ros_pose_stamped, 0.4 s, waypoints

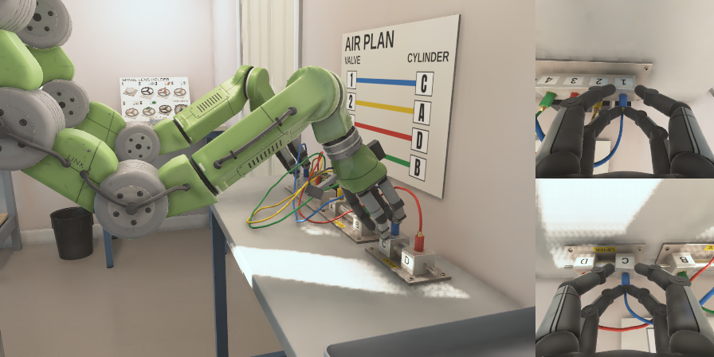R 642 -209 66, 52 0 -86, 0 100 0, 26, tips 18 -21 146, 18 21 146, -18 10 147, -18 -7 146. L 647 227 66, 49 0 -87, 0 100 0, 25, tips 18 21 146, 18 -21 147, -18 -11 147, -18 6 146. Base. Camera 253 -830 321, 27 93 -24, 96 -28 -1
right_pose: {position: {x: 0.6420, y: -0.2093, z: 0.0658}, orientation: {x: 0.000, y: 0.963, z: -0.001, w: 0.269}}
right_gripper: {position: 0.0263}
right_thumb: {thumb_x: 0.0184, thumb_y: -0.0210, thumb_z: 0.1465}
right_index: {index_x: 0.0184, index_y: 0.0213, index_z: 0.1464}
right_middle: {middle_x: -0.0184, middle_y: 0.0096, middle_z: 0.1467}
right_ring: {ring_x: -0.0184, ring_y: -0.0075, ring_z: 0.1464}
left_pose: {position: {x: 0.6474, y: 0.2270, z: 0.0661}, orientation: {x: 0.001, y: 0.967, z: 0.001, w: 0.254}}
left_gripper: {position: 0.0254}
left_thumb: {thumb_x: 0.0184, thumb_y: 0.0208, thumb_z: 0.1464}
left_index: {index_x: 0.0184, index_y: -0.0206, index_z: 0.1469}
left_middle: {middle_x: -0.0184, middle_y: -0.0109, middle_z: 0.1466}
left_ring: {ring_x: -0.0184, ring_y: 0.0062, ring_z: 0.1463}
base: {forward: 0.0000, left: 0.0000, turn_left: 0.000}

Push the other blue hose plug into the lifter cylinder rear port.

right_pose: {position: {x: 0.6416, y: -0.2087, z: 0.0669}, orientation: {x: 0.000, y: 0.966, z: -0.001, w: 0.259}}
right_gripper: {position: 0.0267}
right_thumb: {thumb_x: 0.0184, thumb_y: -0.0217, thumb_z: 0.1464}
right_index: {index_x: 0.0184, index_y: 0.0216, index_z: 0.1465}
right_middle: {middle_x: -0.0184, middle_y: -0.0359, middle_z: 0.1100}
right_ring: {ring_x: -0.0184, ring_y: 0.0367, ring_z: 0.1094}
left_pose: {position: {x: 0.6478, y: 0.2274, z: 0.0662}, orientation: {x: 0.001, y: 0.970, z: 0.002, w: 0.243}}
left_gripper: {position: 0.0257}
left_thumb: {thumb_x: 0.0184, thumb_y: 0.0209, thumb_z: 0.1464}
left_index: {index_x: 0.0184, index_y: -0.0209, index_z: 0.1470}
left_middle: {middle_x: -0.0184, middle_y: 0.0347, middle_z: 0.1108}
left_ring: {ring_x: -0.0184, ring_y: -0.0379, ring_z: 0.1094}
base: {forward: 0.0000, left: 0.0002, turn_left: 0.000}
